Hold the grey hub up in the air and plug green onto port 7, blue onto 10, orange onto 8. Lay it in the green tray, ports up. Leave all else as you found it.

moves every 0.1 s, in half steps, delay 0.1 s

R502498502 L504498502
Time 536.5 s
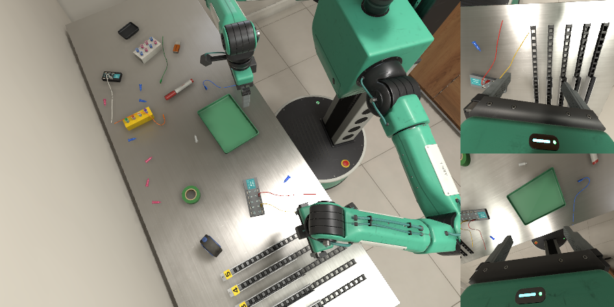C568 R501694382501600500474501597110e486670468 L547718276500600500526500403110e635695272

B500501505
B500505518
B500509535
B500513551
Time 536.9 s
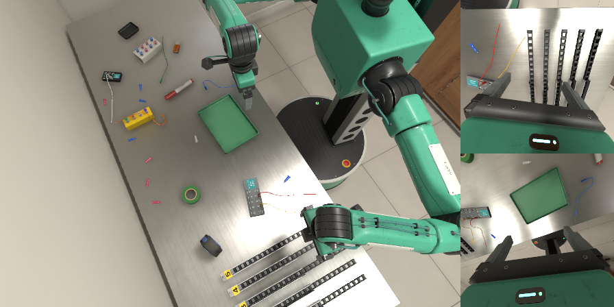C568 R503694377501600499470501596110e485670464 L553717273500600500529500404110e639695272

B500516561
L504498502 B500518566
B500517567
B500515560
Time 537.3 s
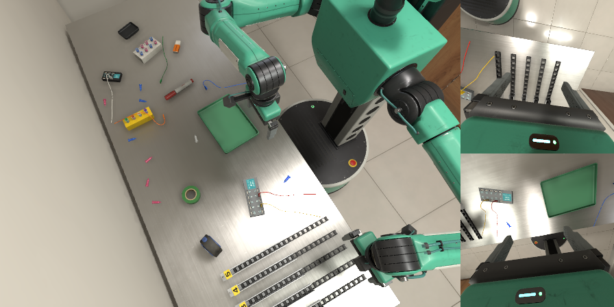C568 R518694350501600500453500589110e484670435 L586718257500600501546501411110e668695272

B501512548
B501509533
B500504515
hold
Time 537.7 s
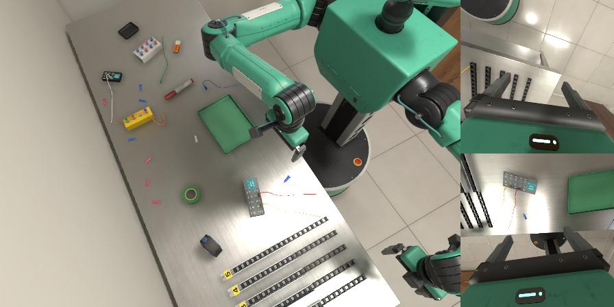C568 R530694334501600500443500582110e486670411 L610718250500600501557501418110e692695277

hold
hold
hold
R479504525498510502460e482482537
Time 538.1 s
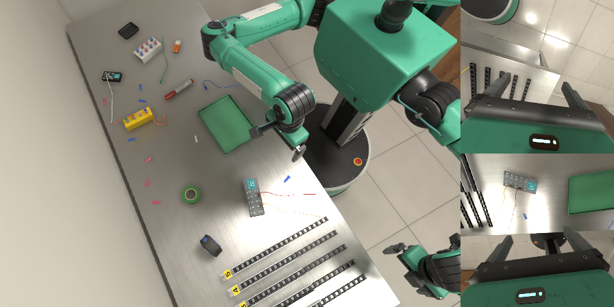C568 R530694334501600500443501582110e487670410 L610718250500600500557500418110e694695277

R451508553494522502460e463460582
R429510576490534499460e457442616
R421512584488544499460e459460626
R419514583488550499460e461494622
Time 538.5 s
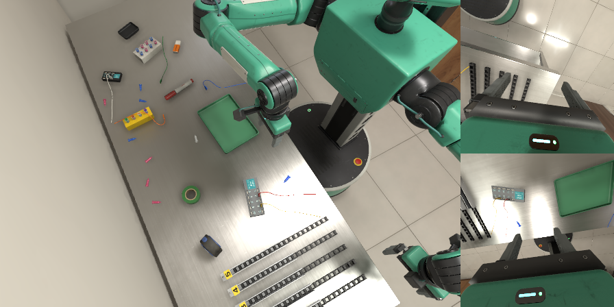C568 R519697345500600495459504591058e480663426 L610718251500600500557500418110e693695277

R417516583486554499479
R417514583486556497500 L502498502
R419514585484558495500
R419514585482560493500
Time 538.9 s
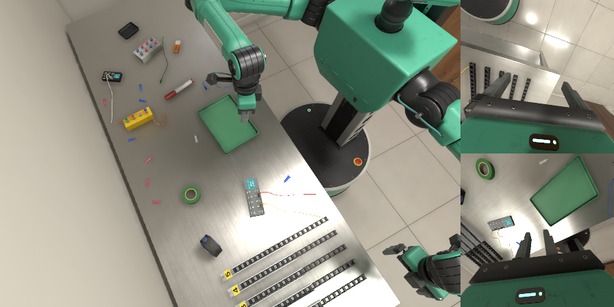C568 R501700363497599486499514599026e473664453 L610718250500600501557501418110e693695277

R417514583482562493500
R417514583480564491500
R417514583479566489500
R417514583479564485500
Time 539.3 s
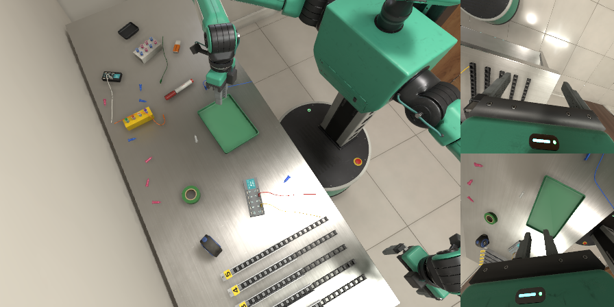C568 R483704381494596474544526586026e472672481 L610718250500600501557501418110e693695277

R417514583479564483500
R417516583479562483500
R417514583479560481500
R417512583477560479500
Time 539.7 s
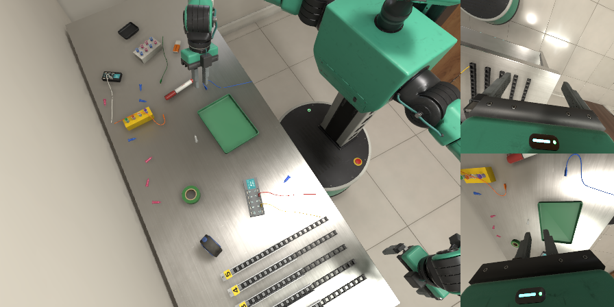C568 R465707398491592463581529551026e478680505 L610718250500600501557501418110e693695277

R417514585477558479500
R417514585479554479500
R419514581481548479500
R417514583481546479500
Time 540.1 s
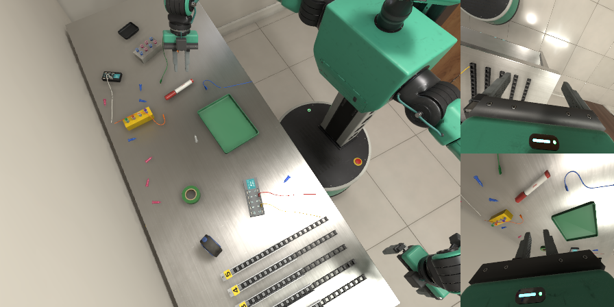C568 R447710416488587453598519509026e488685523 L610718251500600500557501418110e693695277

R417516583481542479500
R421526580483536481500
R430544572487528485500
R451570549492516492500
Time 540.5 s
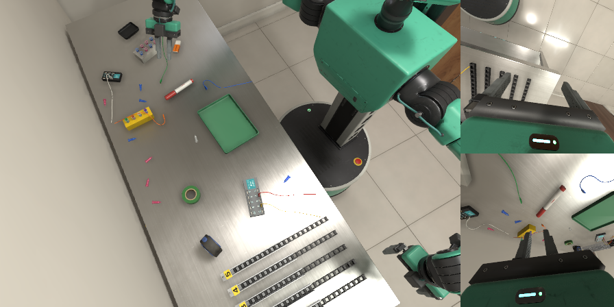C568 R429716433486583446598503479026e496688532 L610718251500600500557500418110e693695277

R477590525
R494588508
R500568502
R502536500
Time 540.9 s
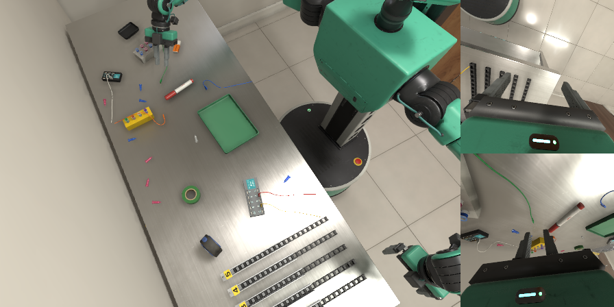C568 R424733438486582445597500475026e498690535 L610718251500600500557500418110e693695277

hold
hold
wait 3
R504496500
hold
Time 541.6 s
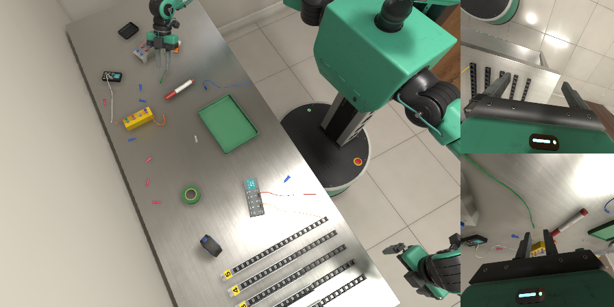C568 R424736438485582445597500475026e498691535 L610718251500600500557500418110e693695277

hold
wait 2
L502502502
L498504502502502502500
L494508504502504504500e494508498
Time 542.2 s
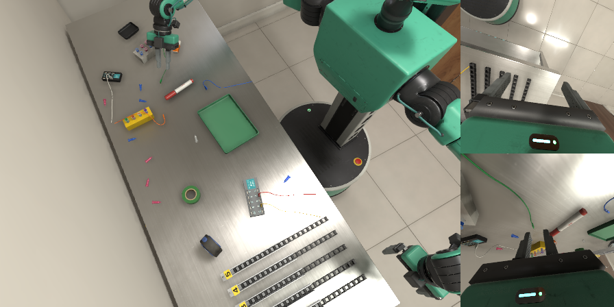C568 R425736438485582445597500475026e498691535 L610718251500600501557501418110e693695277

Re498492498 L490512503504504506500e496518498
L486516505506506506500e494520498
L482518505506508508500e492522498
L474520506505510510500e484532495
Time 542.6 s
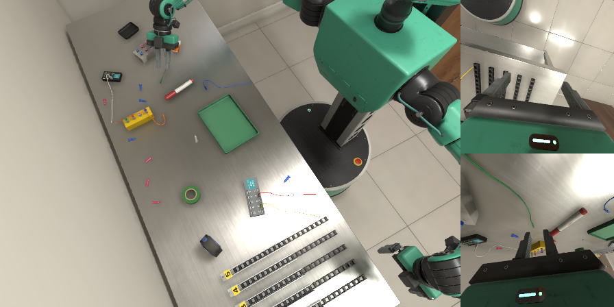C568 R425736438485582445597500475026e498690535 L606721251495600504552507415110e692699276

L467524510505510510500
L459524512507512512500
L451526515507516514500
L443526519507518516500e463540490
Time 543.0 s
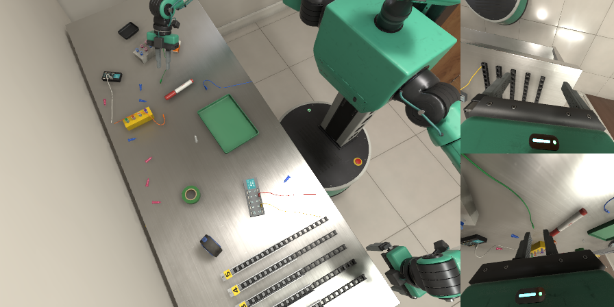C568 R425736438485582445597500475026e498690535 L598726253488599510545514412110e688705275

L435524522507520516500e455534487
L426518526507522516500e449538487
L416516533505524518500e437536484
L408512539503528518500e431534484
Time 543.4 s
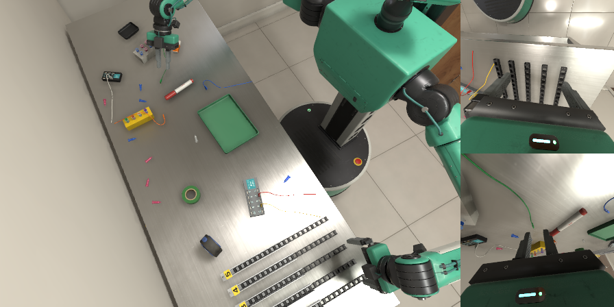C568 R425736438485582445597500475026e498689535 L583731258479596517528523407110e679713273

L401508546503530518500e423530484
L395502556503532518500e415520483
L392500566501536516500e407514485
L391498578499540512500e397504484
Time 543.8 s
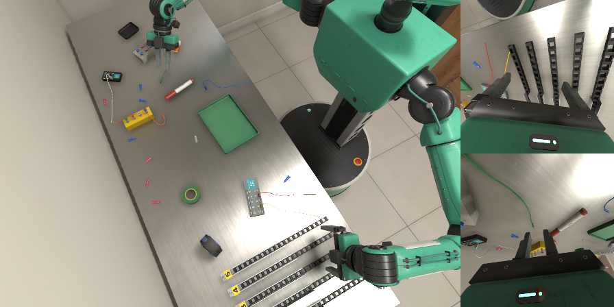C568 R425736438485582445597500475026e498690535 L562733268472593525503527404110e664719269

L393498590495544510500e391500488
L398496600494546508500e384488491
L404492605492548506500e384476495
L412488605488548503500e380462499
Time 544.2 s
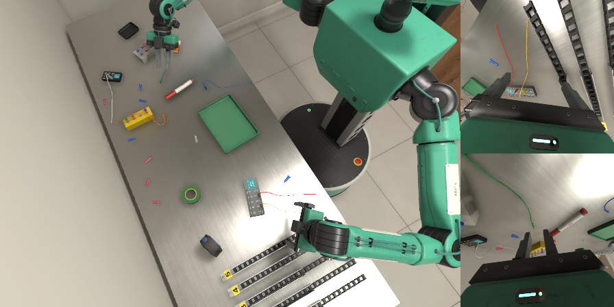C568 R424736438485582445597500475026e498689535 L538733287476592531470523407110e641718266

L420486604484548501500e384450503
R502496500 L430486602482548501500e387440509
L440486597478546499500e393430516
L451492591474546496500e399424522
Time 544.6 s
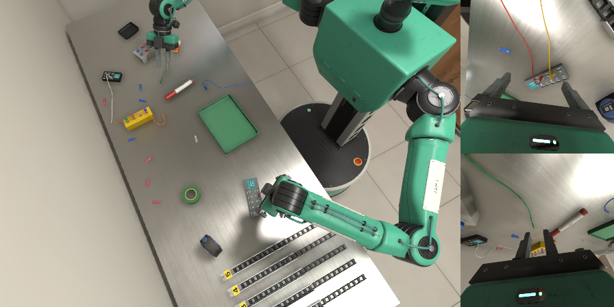C568 R424736438485582445597500475026e498690535 L521730309487596526439513422110e616708267

L461496584470546494500e400414530
L474502569469542490500e412412535
L481502553465538488500e417408543
L488502539463536488500e427408548
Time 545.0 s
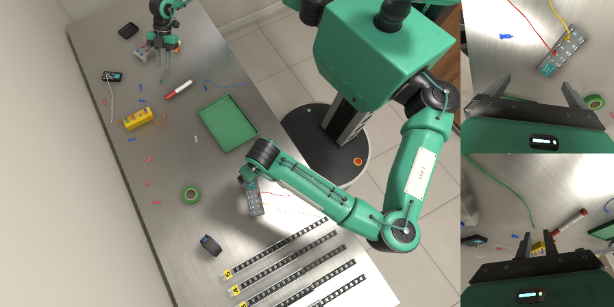C568 R424736439485582445597500475026e498690535 L513731326499600506417502444110e595690273

L491500525463532488500e437404552
L493496512463528488500e445406557
L496492498463524488500e453416557
L497490488463520488500e463418558
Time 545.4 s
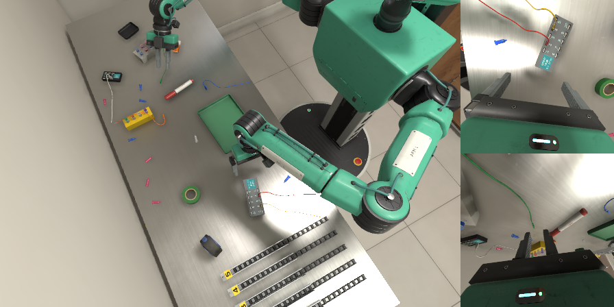C568 R424736439485582445597500475026e498690535 L511731330507597477406498465110e581669284

L497486480465518490500e466424560
L497480476467514490500e475430559
L500476472468512492500e479440555
L500474472470510492500e483446551
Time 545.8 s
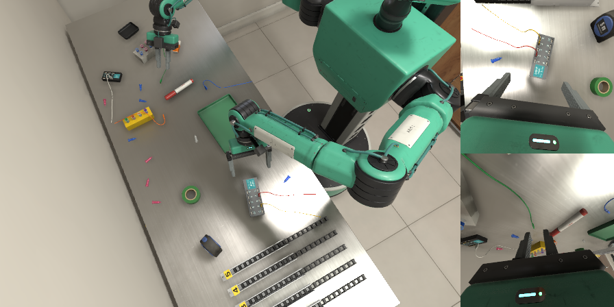C568 R424736439485582445597500475026e498690535 L510727325510586449403499478110e573649299

L502474472474506493500e487454547
L502474474476504495500e489460543
L501476476480504497500e492468536
L501478480484502497500e494476530
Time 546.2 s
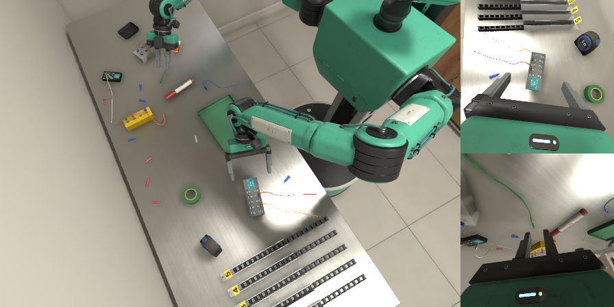C568 R424736438485582445597500475026e498690535 L509723320512576436402499481110e572642306

L503484484488502497500e495484524
L503490490492502498500e495492516
L502494496e496496508
L502496498
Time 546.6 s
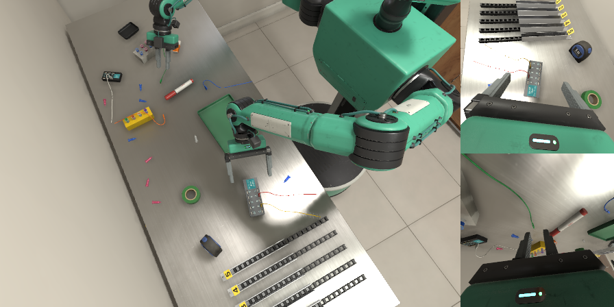C568 R424736438485582445597500475026e498690535 L509720317512571430401500483110e572637311

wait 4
L504498500
L506498498
L506496498
hold
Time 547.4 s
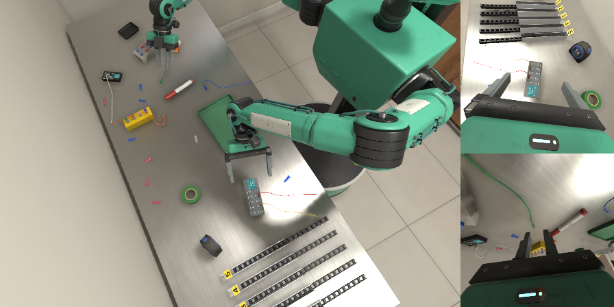C568 R424736438485582445597500475026e498689535 L510720317512571430401500483110e572637311

L504498500
hold
R502498498500500500490 L504502500500500500460
R496508492 L504518498500498500460
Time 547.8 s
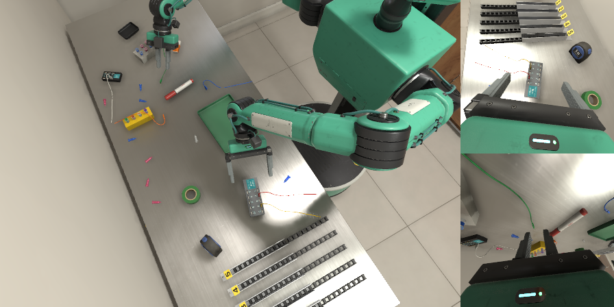C568 R424736438485582445597500475025e498689535 L510720317512571430401500483110e572637311

R489518485500498500500 L504540496500498502462
R483528479500496500500 L504556494
R483530477500494500500 L506562494
R489530481 L506564492500498500500e480536499
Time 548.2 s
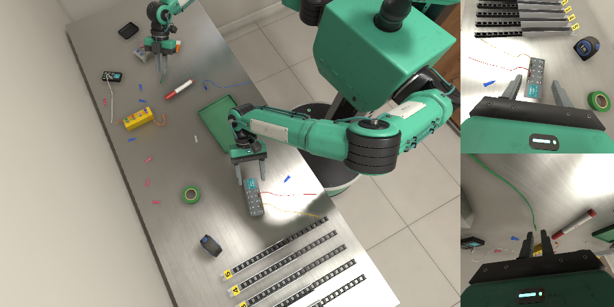C568 R421741435487582444597500477016e495690532 L510729316513571430402500482064e570641310

R495528488 L509562488e480536499
R498522492 L509554480
R500516494 L510542473e497538476
L507530474e504538470
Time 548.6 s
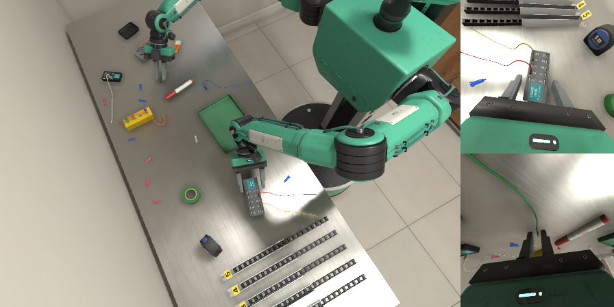C568 R420747433488582444598500478016e493692528 L511742312514570430402500481064e566650307

L505518480e504534474
L505508490
hold
hold
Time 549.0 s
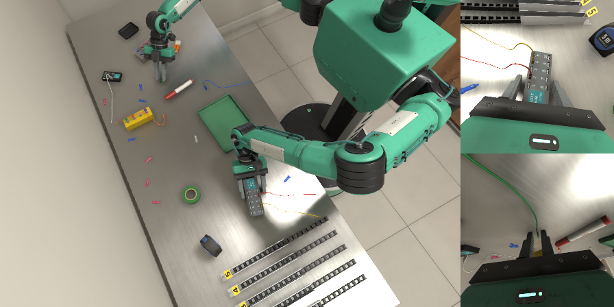C568 R420747433487582444598500478016e493692529 L512745310513571430402500481064e567654303

R504500498500500500484 L502500500500500500460
L502500498502500500460
L502500498502500500460
L502500498500500500490
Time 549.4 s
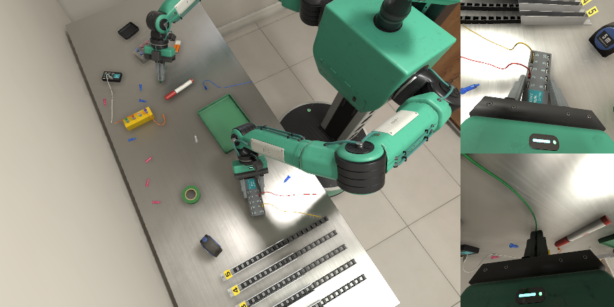C568 R420747433487582444598500478003e493692529 L512745309513571431402500481049e567654303

L502500500500500500490
L502500500500500502490
hold
hold
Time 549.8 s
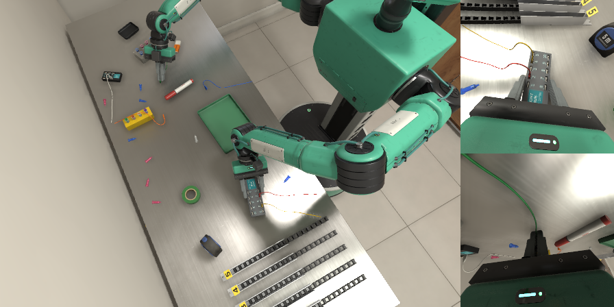C568 R420747432487582444598500478003e493692529 L512745309513571430402500481049e567654303

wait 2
R502470498 L502466500497500516500
R506436498 L502430500494500532500
R512402499 L508398500491500552500
R516390499 L512388501490502562500e567420486
